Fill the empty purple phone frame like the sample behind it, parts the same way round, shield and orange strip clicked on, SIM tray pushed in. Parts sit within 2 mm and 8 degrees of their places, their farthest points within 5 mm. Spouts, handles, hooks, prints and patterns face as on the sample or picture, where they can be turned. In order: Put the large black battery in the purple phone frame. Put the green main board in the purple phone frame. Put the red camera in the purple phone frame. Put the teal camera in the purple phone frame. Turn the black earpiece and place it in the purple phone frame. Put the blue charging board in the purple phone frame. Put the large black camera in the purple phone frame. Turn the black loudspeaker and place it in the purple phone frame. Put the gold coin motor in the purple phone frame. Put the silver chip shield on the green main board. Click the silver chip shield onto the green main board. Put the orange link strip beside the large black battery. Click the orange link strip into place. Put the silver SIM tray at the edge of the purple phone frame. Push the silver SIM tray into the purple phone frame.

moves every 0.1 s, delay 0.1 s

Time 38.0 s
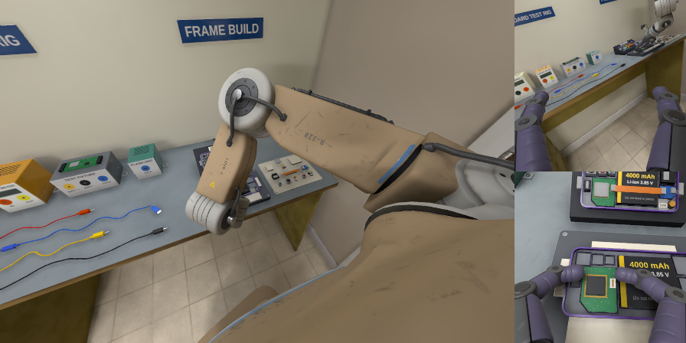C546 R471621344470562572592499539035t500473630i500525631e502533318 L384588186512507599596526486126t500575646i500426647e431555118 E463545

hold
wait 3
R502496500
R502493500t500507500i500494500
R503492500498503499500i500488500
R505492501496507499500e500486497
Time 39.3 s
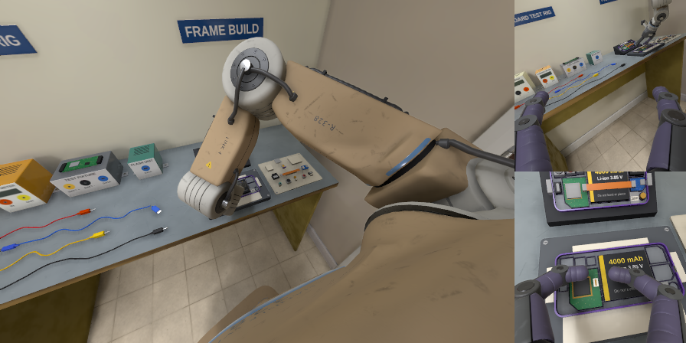C546 R478617346487571569598500519021t500479630i500517631e506523320 L385588186513507599596526486126t500575646i500426647e431555118 E463545

R531495508491516500500t500502499i500496498e519484512
R532496508491516500500t500502500i500499500e524488517
R533497509491516500500t500502499i500498499e528491519
R532497509491516501500t500502500i500502501e531498521
R531497508491516502500e533498520
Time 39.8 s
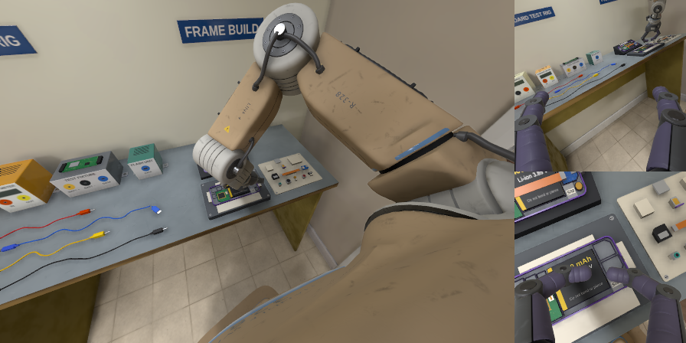C546 R495615350507582556599500487016t500482630i500515630e518516328 L384588186513507599596526486126t500575646i500426647e430555118 E463545

R532498508491515502500e533496516
R532499509492515502500
R532499509492516503500
R533499510492516504500
R534500509492516504500
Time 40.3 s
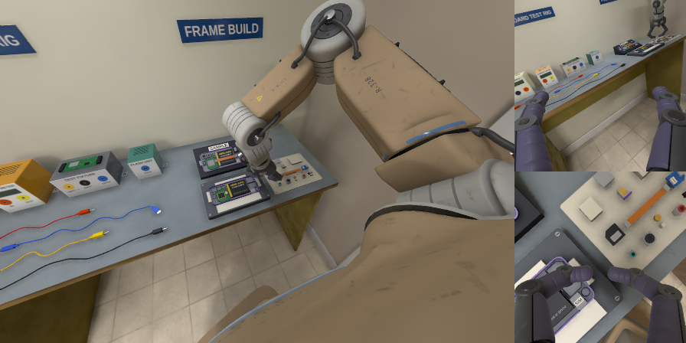C546 R513615354517591538591500458016t500484630i500516630e537514337 L384588186513507599596526486126t500575646i500426647e430555118 E463545

R533500508492516505500
R533500509493516505500e546511508
R533501509494516505500
R534503509494516506500
R533503509494516506500
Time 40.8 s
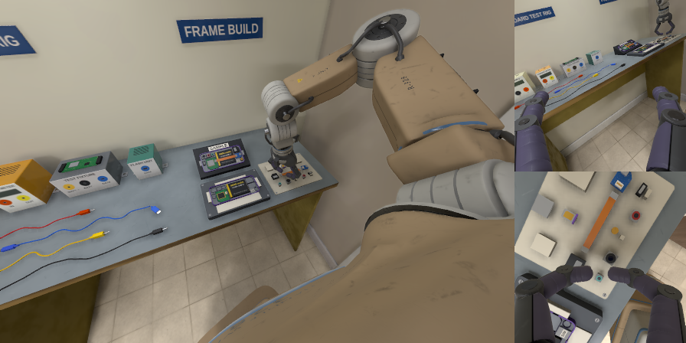C546 R530616359517597519574500433016t500484630i500516630e562518342 L384588186513507599596526486126t500575646i500426647e430555118 E463545

R532504508494516507500
R530504507495515507500
R525505506496515507500
R520506505496516507500e529518493
R512506503497513506500e520517495
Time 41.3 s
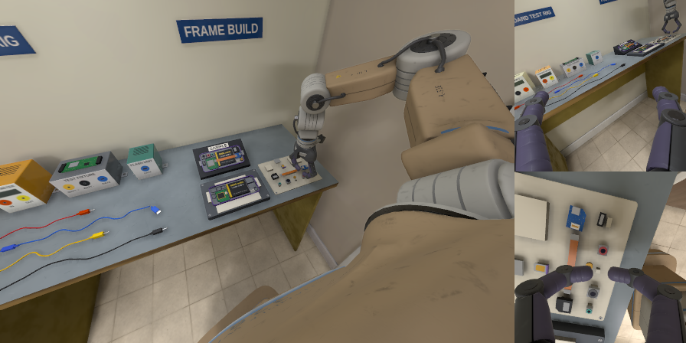C546 R546619363507600505551500414016t500484630i500516630e583524339 L384588186513507599596526486126t500575646i500426647e429555118 E463545

R507506501498509505500
R503502500499504502500
hold
R500499500500500500500
hold
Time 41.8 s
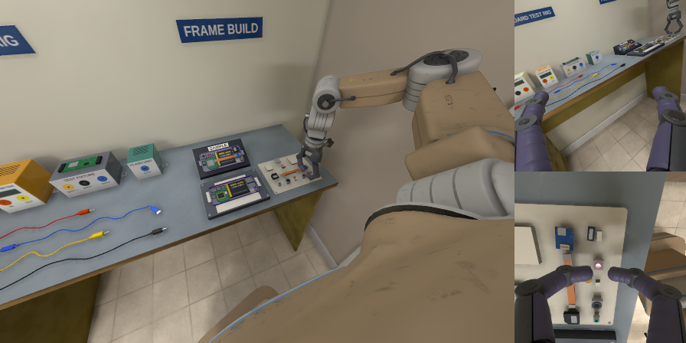C546 R549621364500600500538500407016t500484630i500516630e589529337 L384588186512507599596526486126t500575646i500426647e430555118 E463545

hold
R501500499
R501502500
R500505500
R500507500
R501505500500499500500e500506501
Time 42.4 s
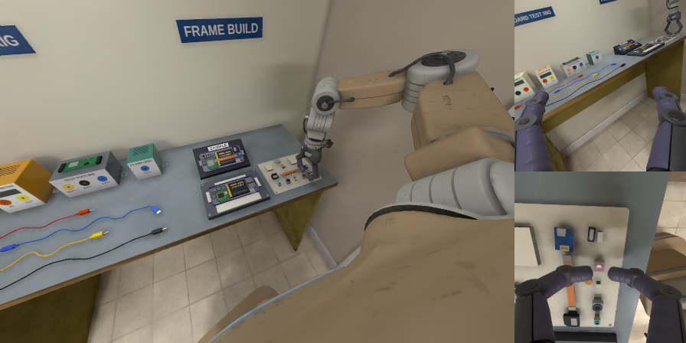C546 R549623364500600500538500407016t500484630i500516630e589530337 L384588186512507599596526486126t500575646i500426647e430555118 E463545

R501503499e503506500
hold
hold
hold
Rt500504500i500495500
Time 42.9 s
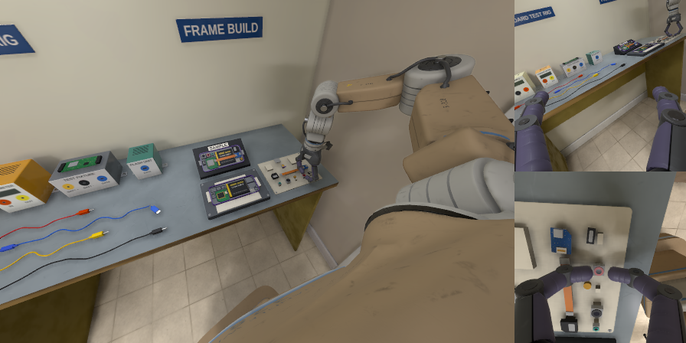C546 R549624364500600500539500408016t500484630i500516630e589531337 L384588186512507599596526486126t500575646i500426647e430555117 E463545

hold
Rt500504501i500495500
Rt500503501i500495500
Rt500499500i500499500
Rt500500498i500496497
Rt500501498
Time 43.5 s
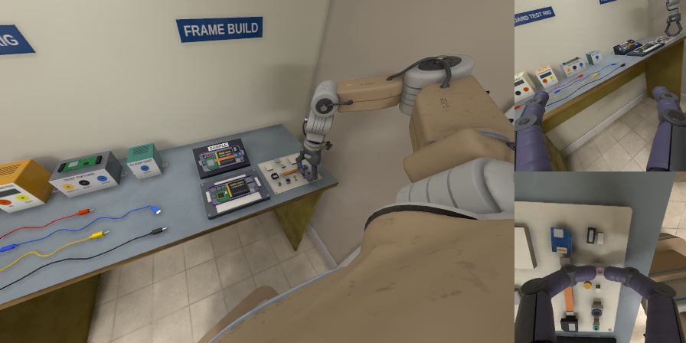C546 R549624364500600500539500408008t500487631i500512631e589531337 L384588186512507599596526486126t500575646i500426647e430555118 E463545

Rt500503498i500496498
hold
hold
R501496500
R500493500
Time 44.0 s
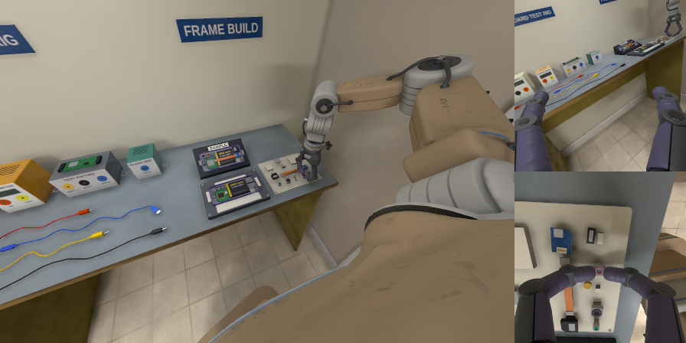C546 R549624364500600500539500408008t500487630i500511631e589531337 L384588186512507599596526486126t500575646i500426647e430555117 E463545

R497491499
R494491498
R485490496
R475490494
R466491492
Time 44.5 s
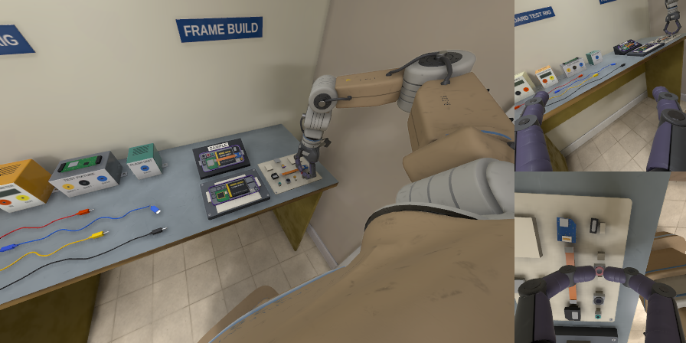C546 R545620363500600500538500408008t500487630i500511631e587529338 L384588186512507599596526486126t500575646i500426647e430555117 E463545

R458492490
R453494489
R452495489
R452496489
R451496489
